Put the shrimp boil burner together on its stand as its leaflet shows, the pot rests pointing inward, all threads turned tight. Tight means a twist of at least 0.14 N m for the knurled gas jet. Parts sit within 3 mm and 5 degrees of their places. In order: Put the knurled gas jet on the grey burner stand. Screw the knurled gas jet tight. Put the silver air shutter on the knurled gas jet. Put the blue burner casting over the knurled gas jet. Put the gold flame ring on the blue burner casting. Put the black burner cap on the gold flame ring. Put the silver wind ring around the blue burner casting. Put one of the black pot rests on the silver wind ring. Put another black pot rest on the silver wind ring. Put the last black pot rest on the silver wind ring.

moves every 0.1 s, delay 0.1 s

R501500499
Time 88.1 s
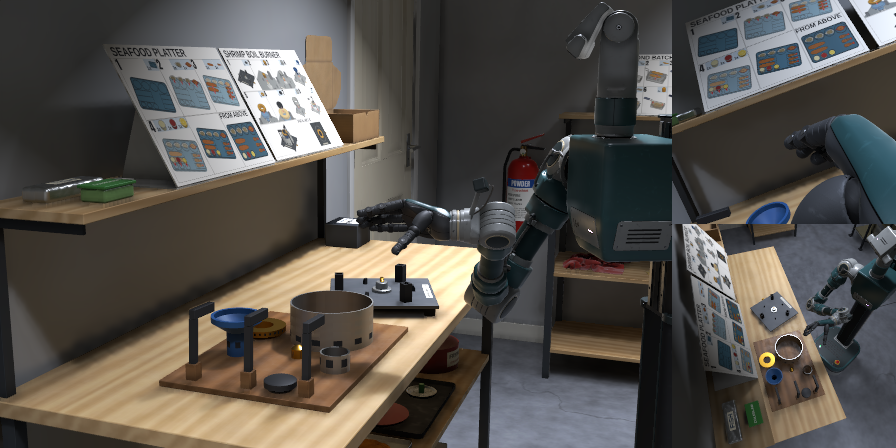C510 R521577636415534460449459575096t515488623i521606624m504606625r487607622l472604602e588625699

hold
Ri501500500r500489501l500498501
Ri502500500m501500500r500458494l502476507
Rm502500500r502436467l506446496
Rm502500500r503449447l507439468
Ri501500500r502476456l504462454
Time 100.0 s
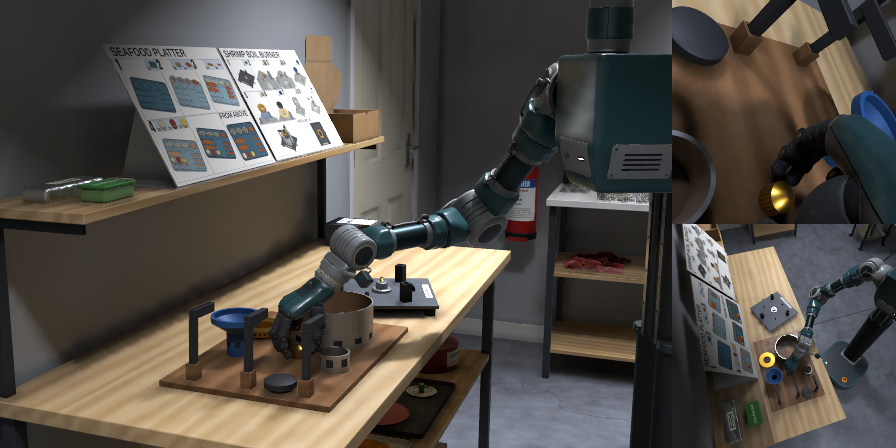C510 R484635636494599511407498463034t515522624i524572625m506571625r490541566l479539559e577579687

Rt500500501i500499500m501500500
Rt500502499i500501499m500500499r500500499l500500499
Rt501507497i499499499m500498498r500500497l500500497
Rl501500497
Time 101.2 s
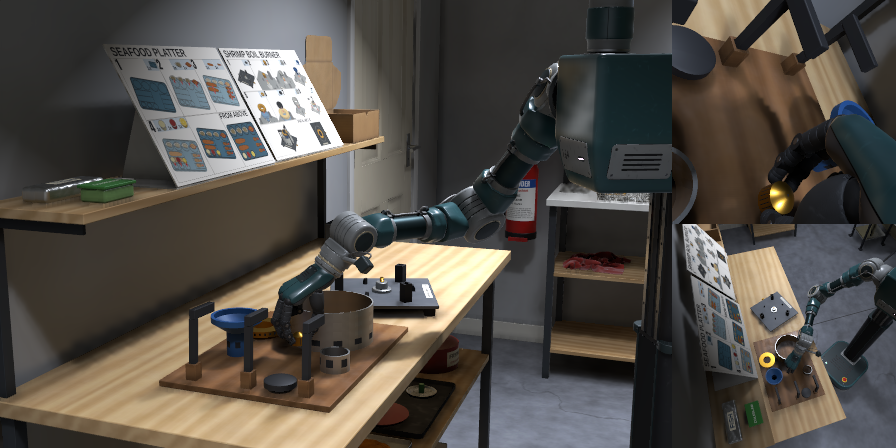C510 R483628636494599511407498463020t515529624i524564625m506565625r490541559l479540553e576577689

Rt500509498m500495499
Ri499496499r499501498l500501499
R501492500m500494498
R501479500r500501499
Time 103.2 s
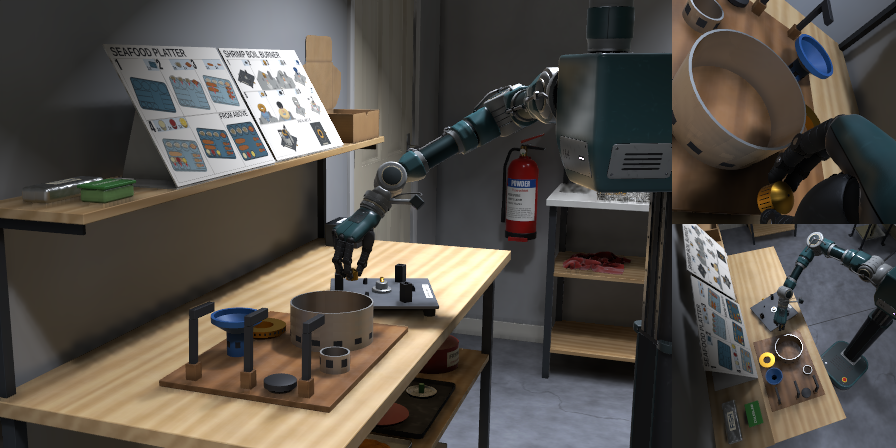C510 R511612699490599505429496429020t515529624i524564625m507565625r490542556l478542551e601523729

R522502547499491500500
R522503547499491501500
R522503547499491501500
R522504546500491500500
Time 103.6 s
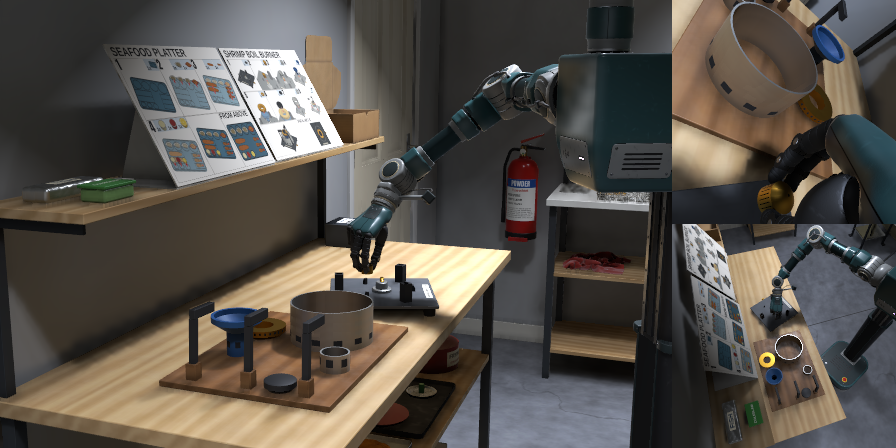C510 R520613721490599503440496420020t515529624i524564625m507565625r490542556l478542551e600514730

R520506540500492500500
R516507529500494500500
R510506516500496499500
hold
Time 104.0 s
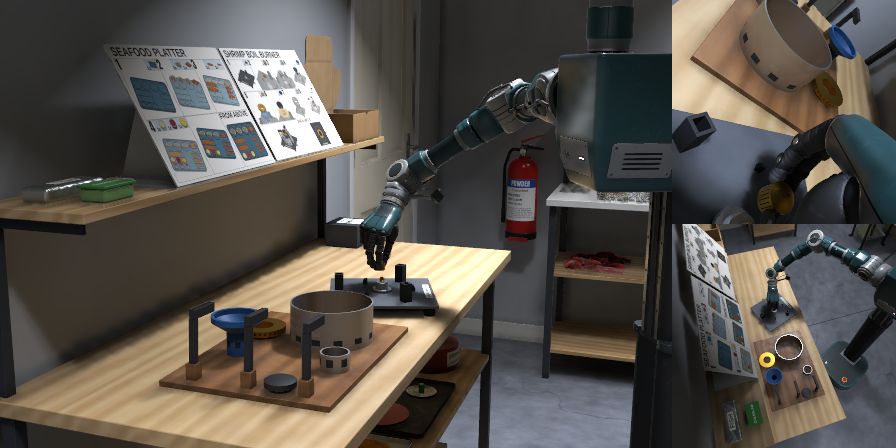C510 R528616738489599500449495414020t515529624i524564625m507565625r490542556l478542551e602523729

R502499499
R502498498
hold
R502502500501500501500
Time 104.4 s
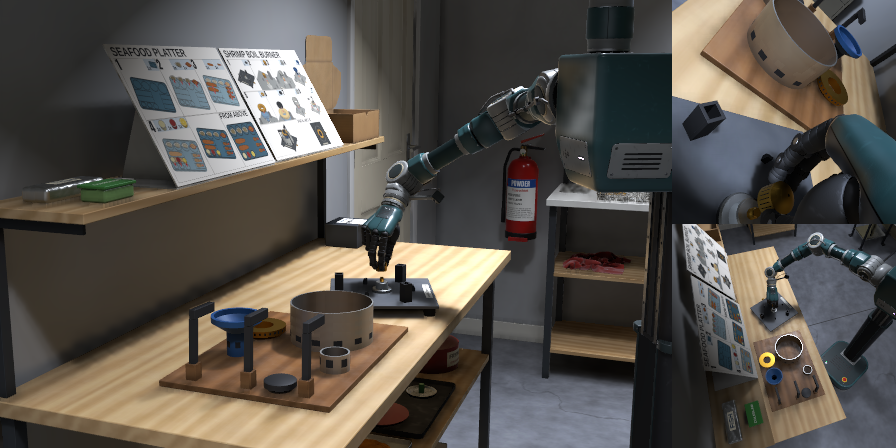C510 R529617740490600500451495413020t515529624i524564625m507565625r490542556l478542551e603526729

R503507502502500502500
R503510503502500502500
R502508502
R502506499
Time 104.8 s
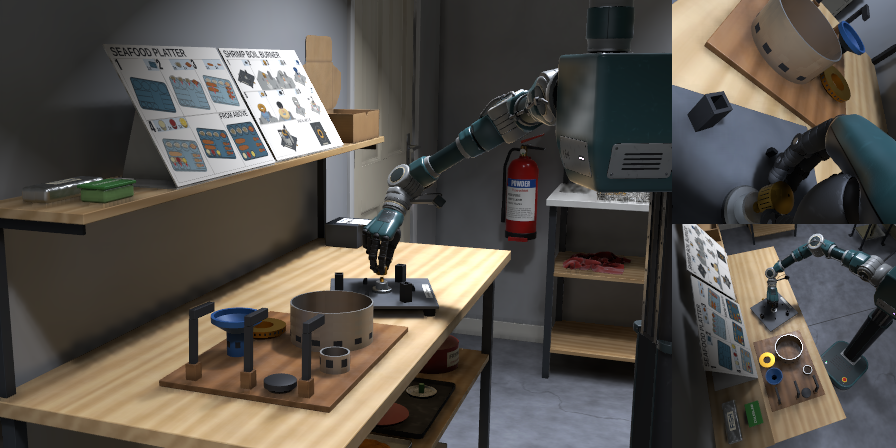C510 R529620741488599502451496413020t515529624i524564625m507565625r490542556l478542551e603529728

R502505498
R502504498
hold
hold
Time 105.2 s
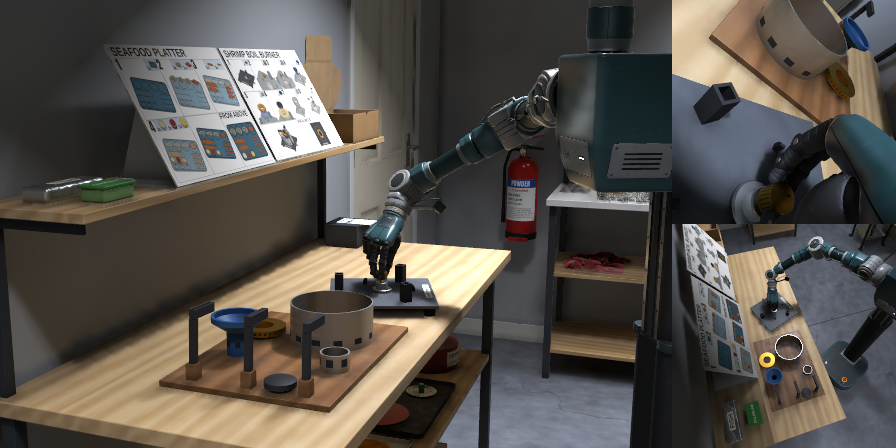C510 R529623741488599502451496413019t515529624i523563625m507564625r490542556l478542551e603532728

R501500498501506500500t500511497i500495498
R501500498501511500500t500513496i499494498m499493497e502488503
R502500498500512500500r499501499
R501500499500512501500
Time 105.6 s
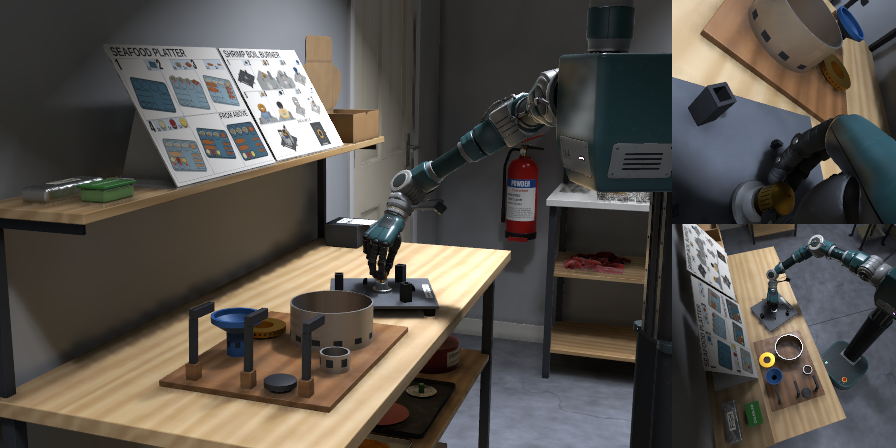C510 R529623741489599504444497417019t514529624i524562624m506564625r490542556l478542551e604529728

R501499499500512501500
R501499498500512500500
R501500498500513500500
R501500497500513500500
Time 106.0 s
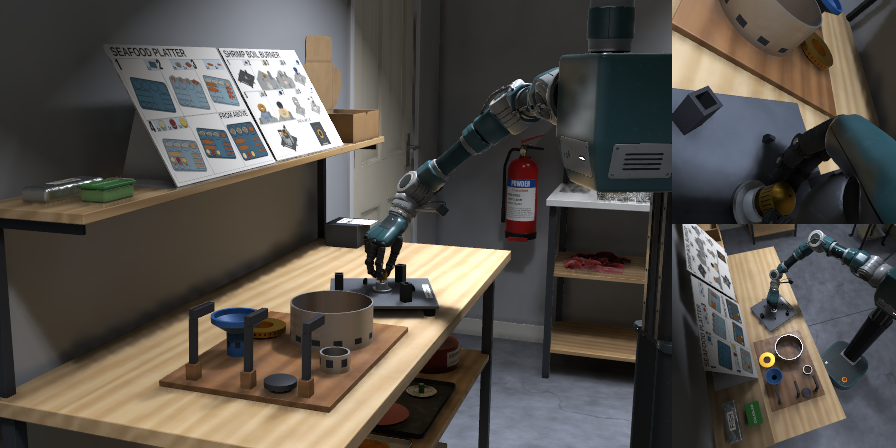C510 R529623741489599506430497428019t514529624i523562625m506564625r490543556l478542551e603522729

R501500497500513500500
R501500497500515500500e517506501
R502499498500517500500t503514497m500495499
R502499498500518500500
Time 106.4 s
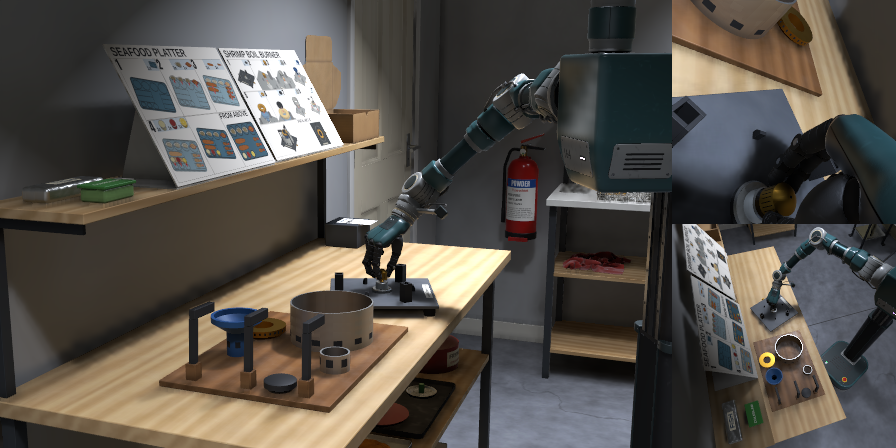C510 R529623741491599508417497445019t513528624i523561624m506563624r490543556l478542551e607520730

R501500498500518500500
R501500498500518500500
R502499498500516500500
R503500498500514500500
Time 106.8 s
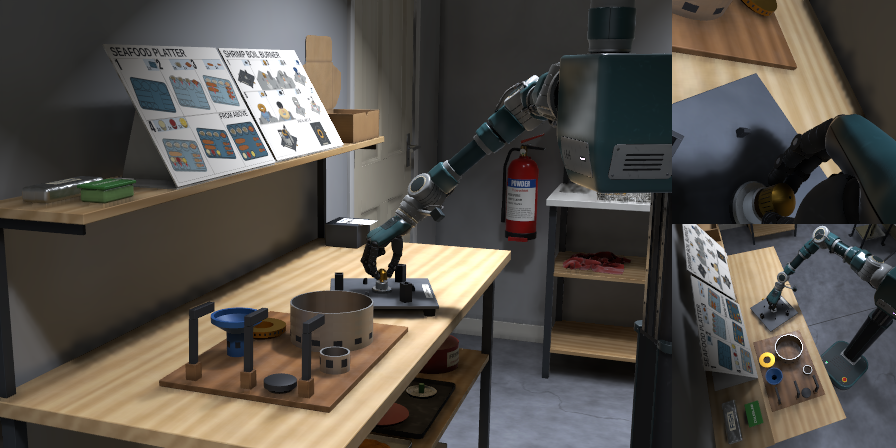C510 R529623741493599510405496469019t514528624i523561624m506563625r490543556l478542551e613521730

R502501498501512499500t504515496
R503501498501511499500
R503501497500511499500
R503501497500511499500
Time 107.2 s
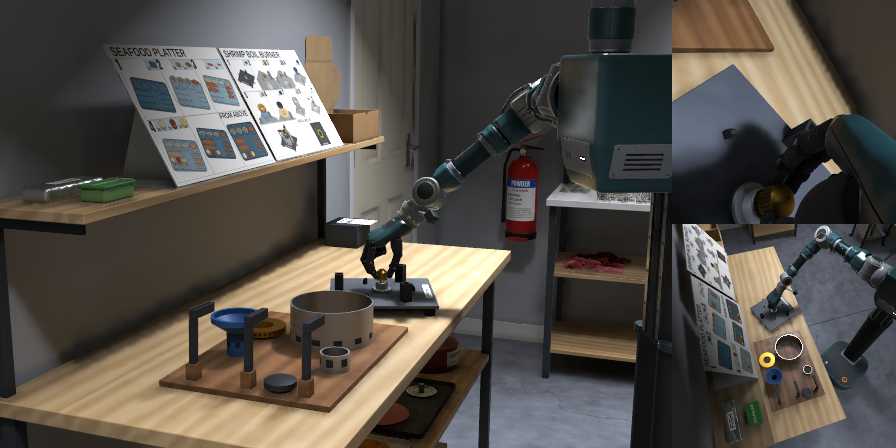C510 R529623741494599512401496487019t515528625i523561624m506563625r490543556l478542551e616522729

R502500497500511500500
R501499497500512500500e513517496
R501499498500512500500
R501499498501513500500
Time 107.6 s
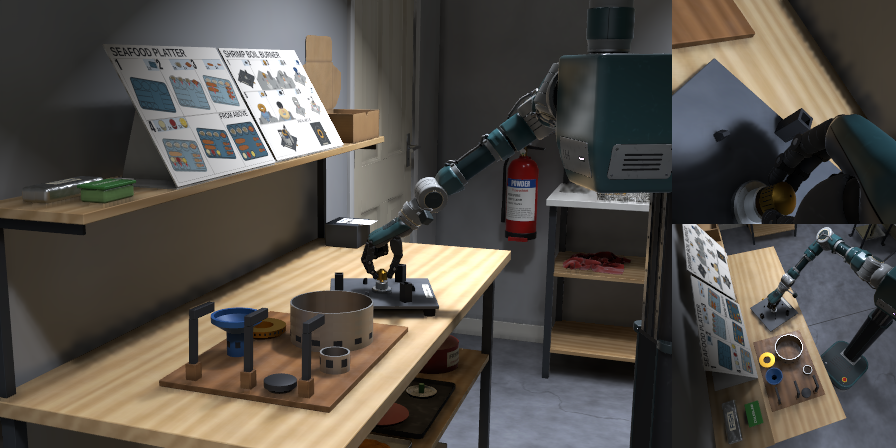C510 R529623741497599512400497504019t514530624i523562625m506564625r490543556l478542551e621527728

R500499498501523500500
R500499499500533500500t503512497m500493497
R500499500500541500500
R499499500501548500500
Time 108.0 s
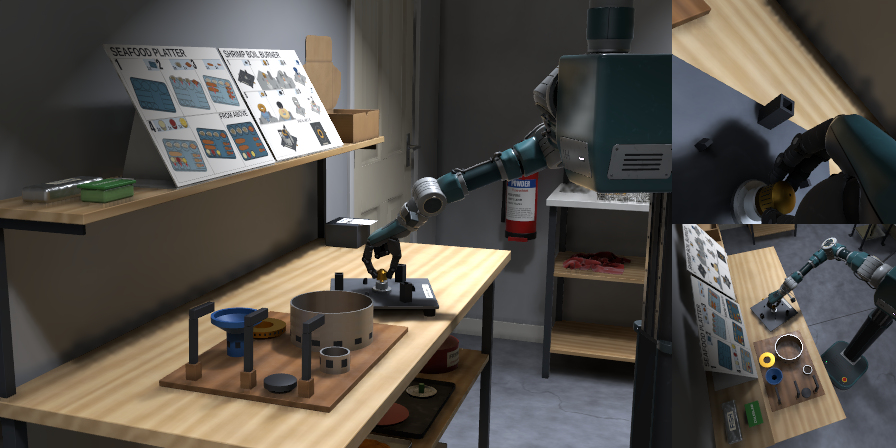C510 R529623741501599512407497536019t515530624i523563625m506565626r490543556l478542551e629546721

R499499501501552500500
R500499502501554500500
R500499502501554500500
R500499502500554499500
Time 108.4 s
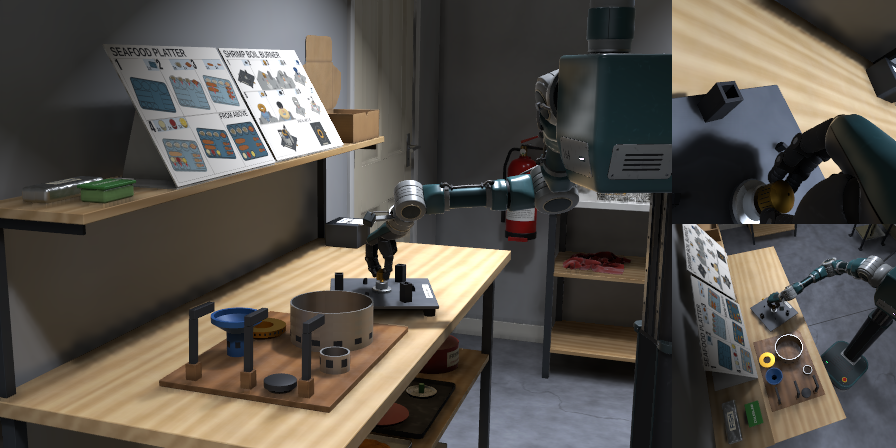C510 R529624741509599508455497589019t516530624i524564625m506564625r490543556l478542551e620568709

R501499503500554499500
R501499503500554499500
R501499502500545499500t500509498i500497499m500497499
R502499501501525499500t501502500i500501500m501500500
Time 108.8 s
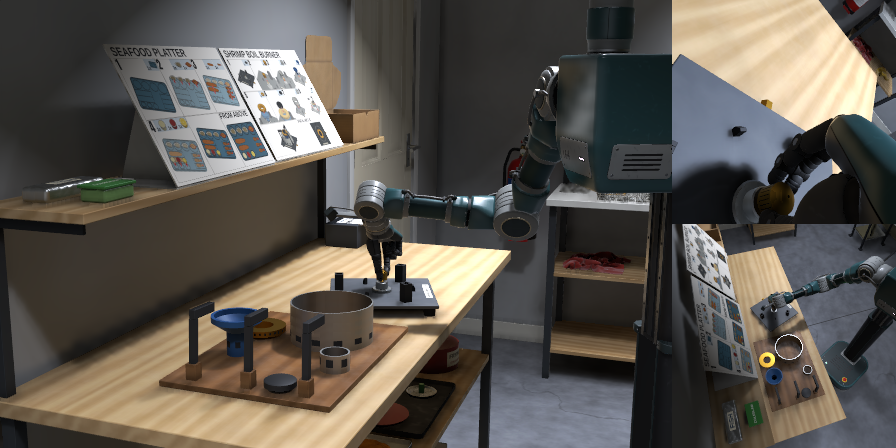C510 R529624741512599499533497594019t516528625i523562624m506563625r490543556l478542551e596579697

Rt501500500i500502500m500501500
R502499500501500500500t502500500i500503501m500502500
Rt502500499i500503500m499503500
R501499500500499500500t501499499i500503500m500503500
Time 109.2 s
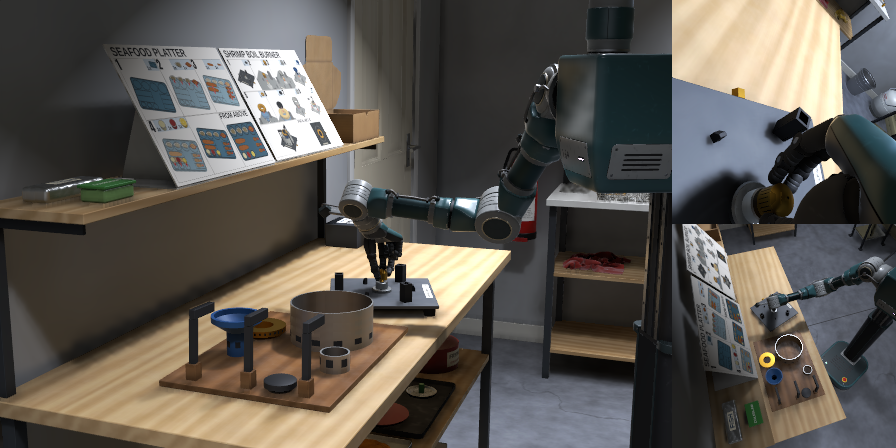C510 R529623741512599497552496585023t515526625i523564625m506564625r490543556l478542551e590579695

Rt501498500m500503500
Rt501499500
Ri500501500
hold
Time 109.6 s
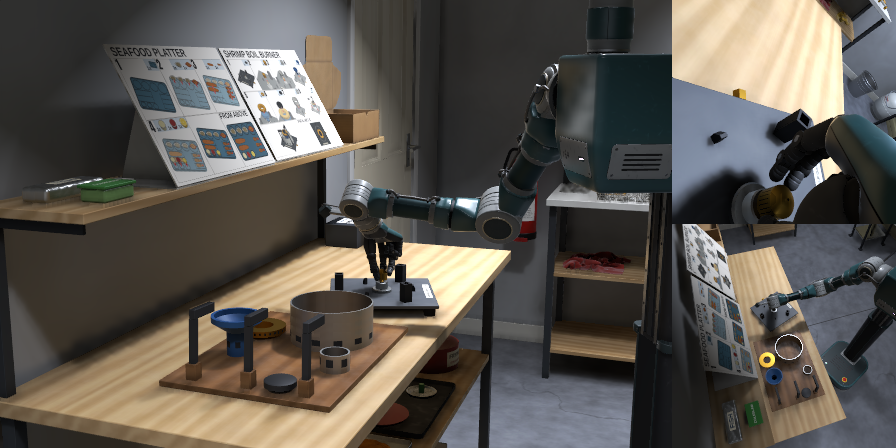C510 R529623741512599497551497586029t516524625i523567625m506568625r490543556l478542551e590579695

hold
R501499498500491500500
R501499498500481501500
R502499498501470501500i500501500m500501500r500499502l500499502e534496514
R502499498501462502500t499500500r500498506l501498505
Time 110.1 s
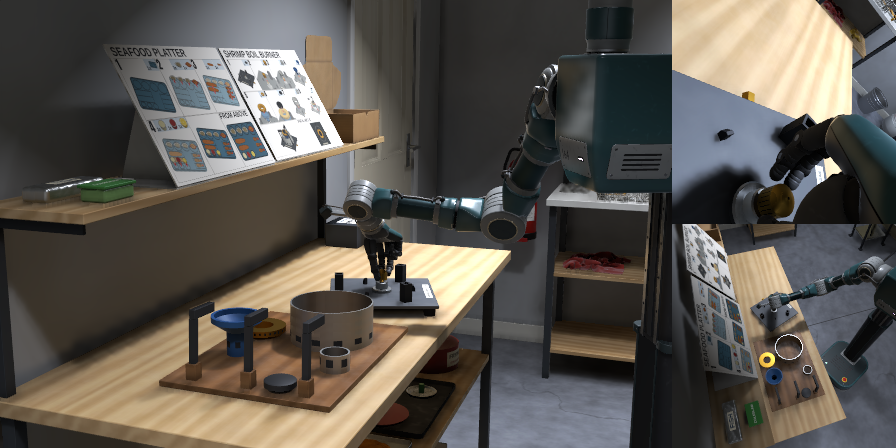C510 R529624741512599498539497592029t516524624i524567625m506568625r490543556l478542551e594579696

R502499498500455502500i500501501r500499504l500499503
R502499498499451502500
R502498497499450502500i500501500r500500502l500500502e549470525
R501498497499449502500
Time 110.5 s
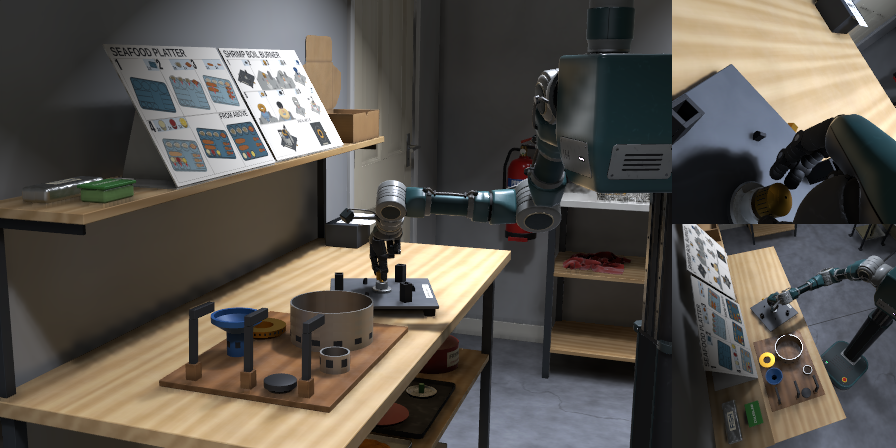C510 R529624741509600505476498597030t516524624i524569626m506569625r490542560l478540555e615574705

R501499498498449502500l500500503
R501499499498451502500r500500502
R501498499498460502500r500500502e508450527
R500499499499469501500r500500502
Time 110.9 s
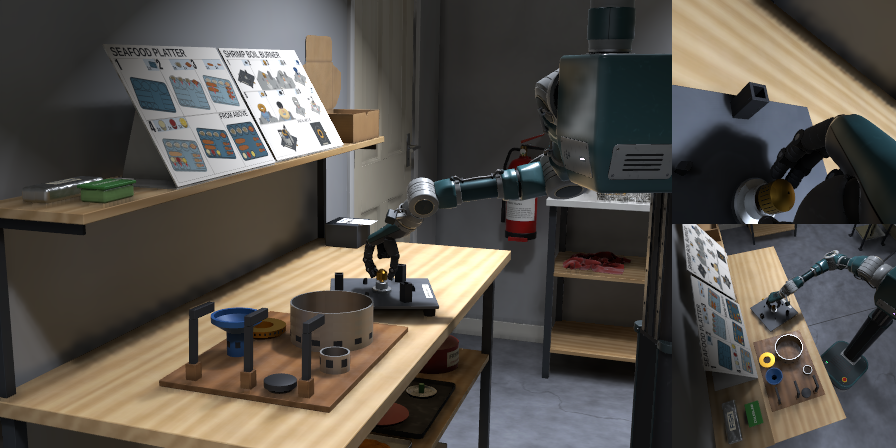C510 R530624741503600506416499555030t515524624i524569625m506569625r490541563l478540558e629556716

R500499499499473501500l501499501
R501499499498474500500r500499501e484462518
R501499500499476500500r500499501e486478510
R500499502500478500500l501499501e493501501
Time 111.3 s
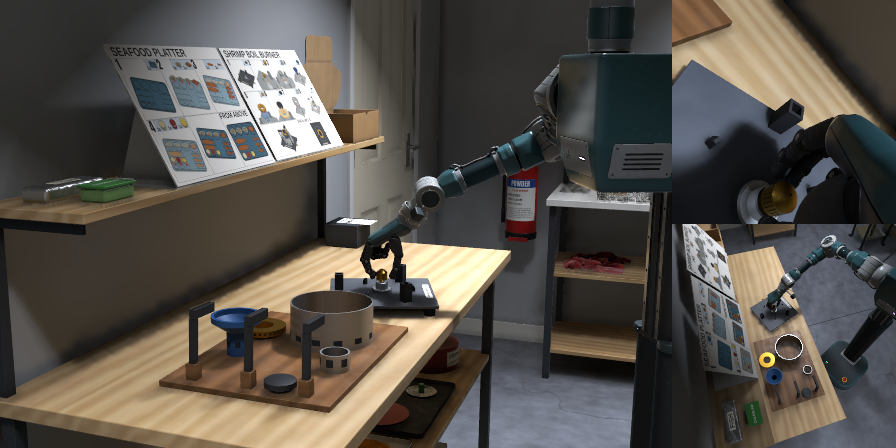C510 R530623741500600505401500514030t515524624i524569625m506569625r490541565l478540559e626538725

R501498501500478500500r500500501e499522493
R501498499499476500500e499535488
R501498499499469500500e489540486
R500499499499459499500
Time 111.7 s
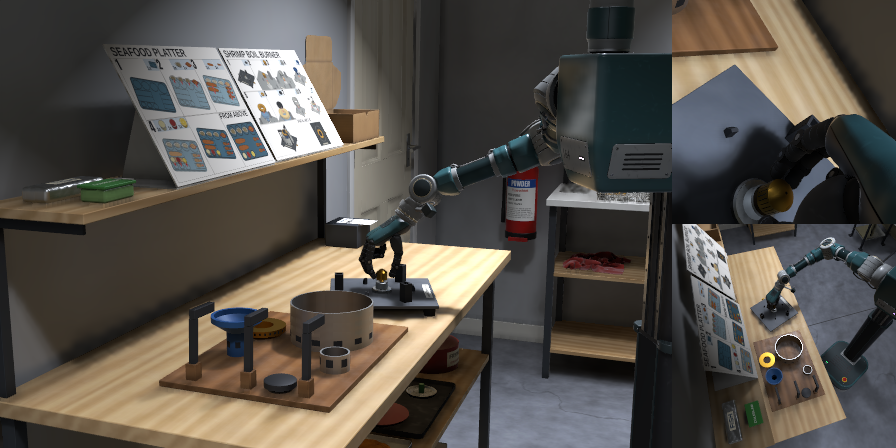C510 R530623742499600504402500480030t515524624i524569625m506569625r490540566l479539560e625543723

R500499498499456499500
R500498500499458499500
R501499500500466499500
R501498500500476499500
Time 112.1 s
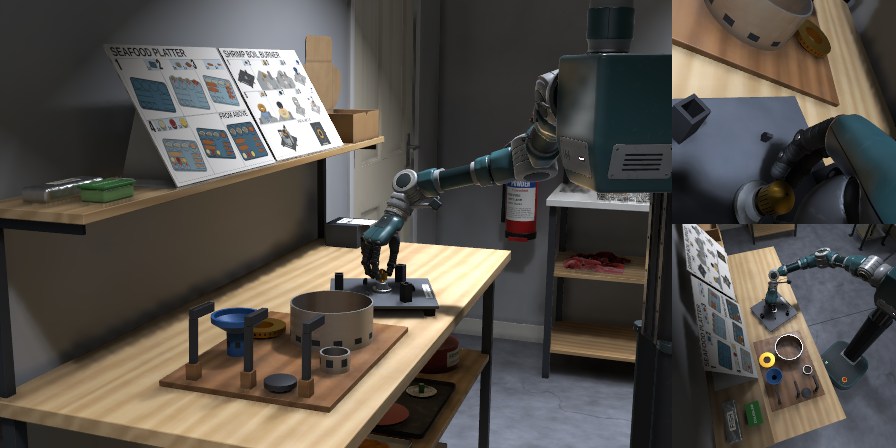C510 R529624741499600500431499427030t515524624i524569625m506569625r490540566l479539560e611551721

R503499499500486499500
hold
hold
R502499499
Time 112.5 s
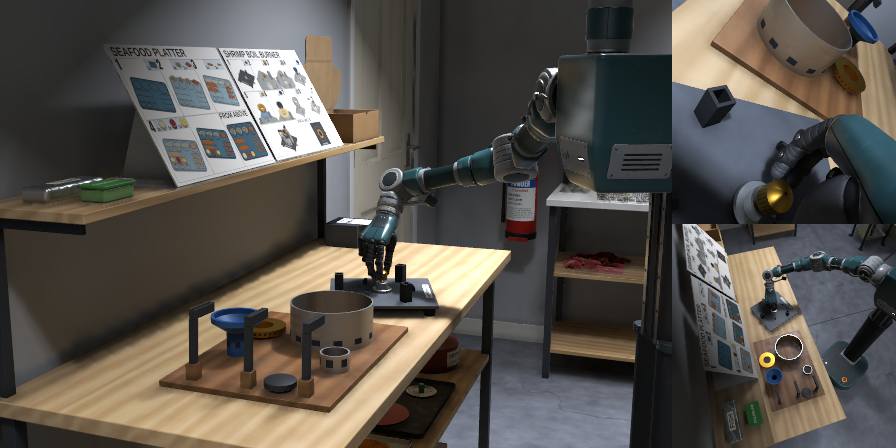C510 R529623741500600499451499413030t515524624i524569625m506569625r490540566l479539560e602551721

Rt500501500i500501500
R501499499501500500500t500505500i500495500m500495500
R501499498i500490500
R502499498t499505500
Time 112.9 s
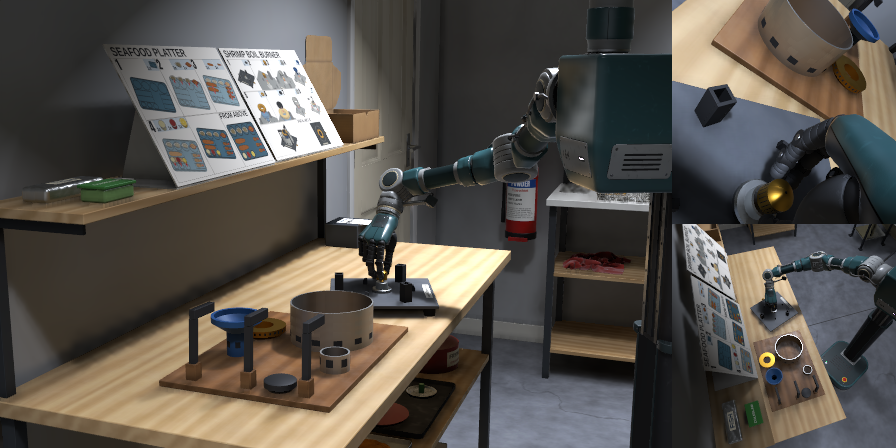C510 R529623741500600500451500413026t516526624i524567625m506567625r490540566l479539560e602551721

R503499498t499505500i500501500m500495500
Rt500501500i500498500m500499500
R502499499t501509497i499494498m500496498r500500499l500501499
R502499498500511500500t502515495i499490497m500493496r500500497l500500497
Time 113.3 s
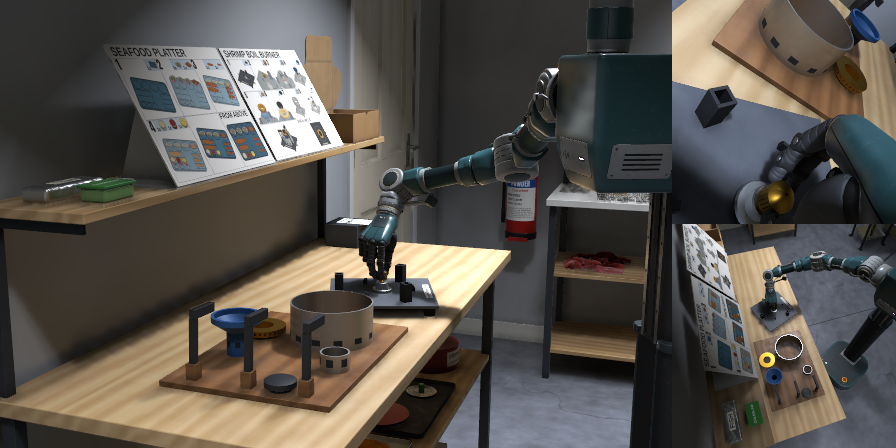C510 R529623741500600500451500413021t515529625i524565626m506565626r490540566l479539560e603551721

R501499497500528500500t502512496i499492497m500494497l501500497
R502499497500540500500t502514496i498492498m500494498r500500497l501500497
R502498497499544500500t503516495i498492498m500493498r500500497l501501497
R501499497499545500500t504519494i498491497m500491497
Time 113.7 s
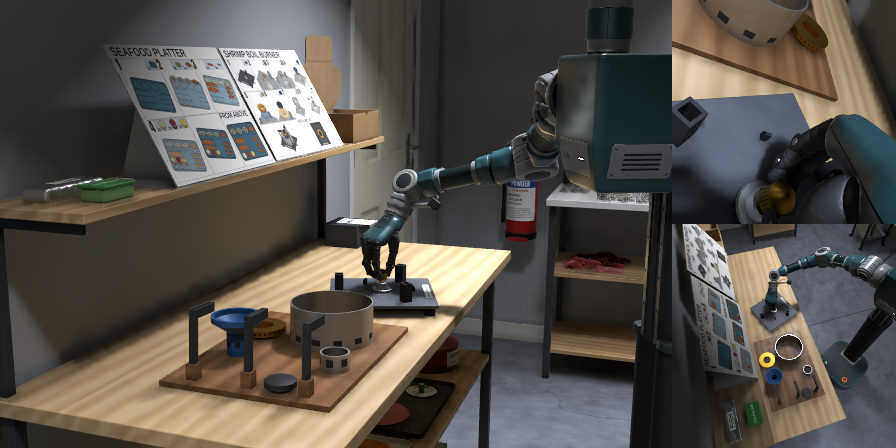C510 R530624741501600500418501442018t514530624i524563625m506564625r490540563l479539556e614550722

R501499497500542501500t505520494i498490497m500490496r500500497l500500498
R501499496500537501500r500501497l500500498
R501499496500533500500l500500498e514497498
R501499496500532500500r500501497l500501498e514521487
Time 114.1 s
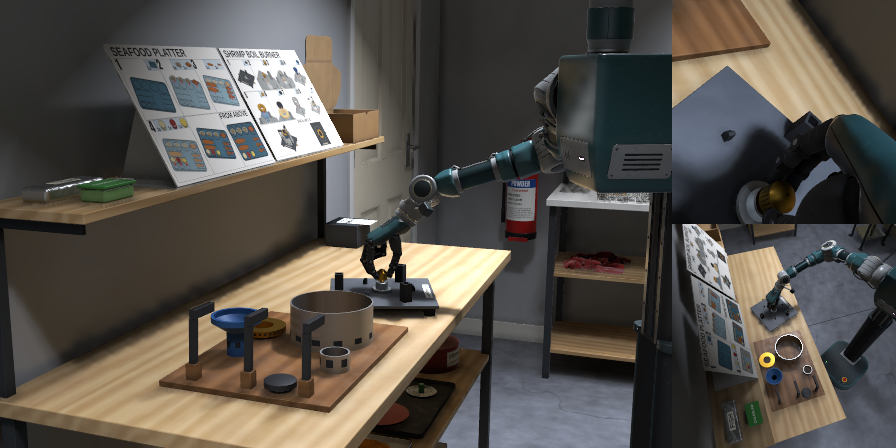C510 R530624741501600500400501498018t514531624i524563625m506564625r490541559l479540554e626545722

R501498496500533501500e512537478
R501498496500535501500
R500498497500538500500t505518494i498488496r500501499l500501499
R500498497500545500500
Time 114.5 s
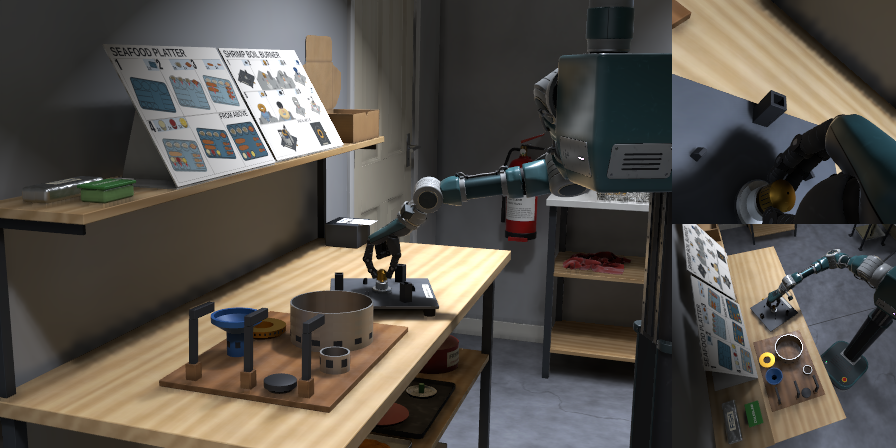C510 R530624741500600500411500546018t514531624i524564626m506565625r490541557l478541552e632557714

R500498498500552500500
R500498498500555500500
R500498498500556500500e453532473
R500498499500556500500
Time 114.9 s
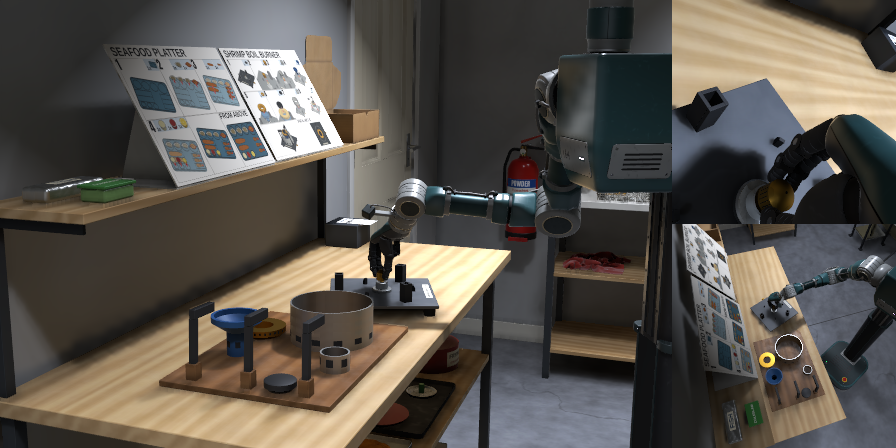C510 R529624740499600500468500595018t516531624i524564626m506564625r490542556l478541551e622577700

R500498499499555499500
R500498499499555499500
R500498498500548499500t501512497i499492498m499494498
R500498498500528499500t500503500i500498500m500499500
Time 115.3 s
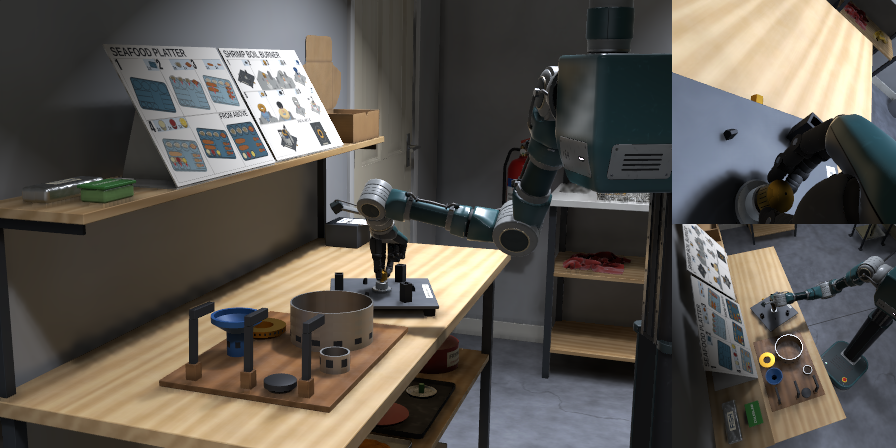C510 R529624740500600500546501589018t517530624i524563625m506563625r490542556l478541551e599585689

Rt500499500i500501500m500501500
Ri500502500m501502500
R501499498500499500500t501499500i500502500m500502500
Rt500498500i500503500m500503500
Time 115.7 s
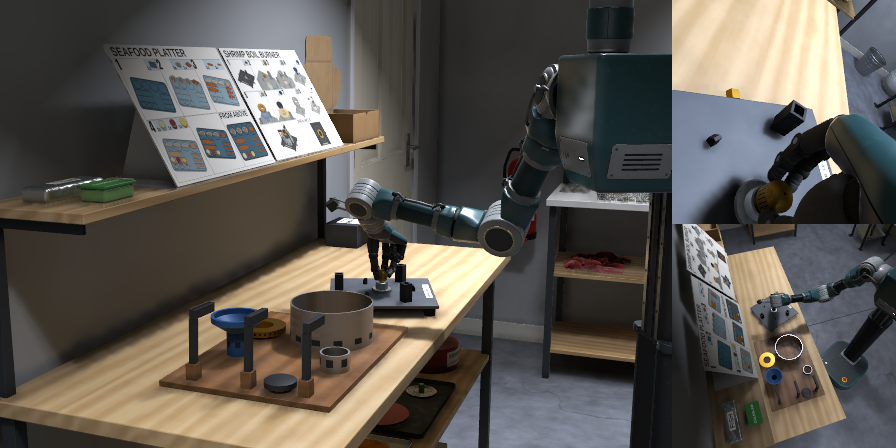C510 R529624740500600500559500581022t517528625i524566626m507565625r490542556l478541551e591585687

R501499499500492500500t500497500i499504500m500503500e508498506
R501499499500472500500
R502498499501455500500r500499501l500499501
R502498498501447500500t499499500m500501500r500497503l500499504e556490523
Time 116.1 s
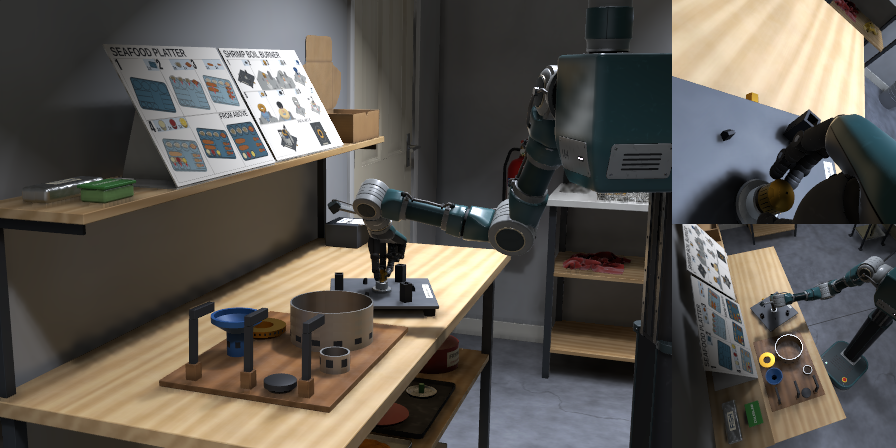C510 R529624740500600500535500594029t517525625i523570626m506568625r490542556l478541551e597584689

R501498499500445500500r500499506l500499503
R500499499500445500500r500499505l501499506
R500499498500446501500t499499500i500499500e546467529
R501499498500446501500r500500502l501499504
